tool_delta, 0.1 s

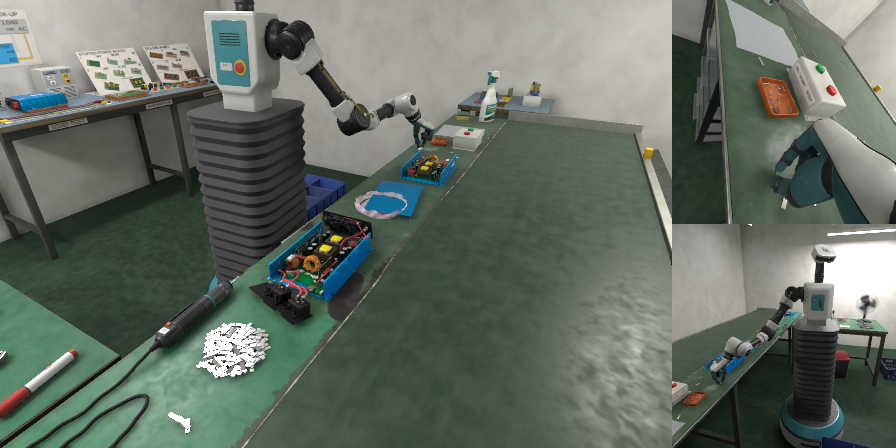R 382 531 1707, 1 100 0, 93 -1 36, 0, tips 15 35 124, 17 55 126, 7 43 69, -10 41 61, -21 40 55. Base. Camera 556, 0 48 88, 100 0 0

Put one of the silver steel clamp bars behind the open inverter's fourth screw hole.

R500500487t500504499i501495498m500500500r500500500l501499501 B500500500
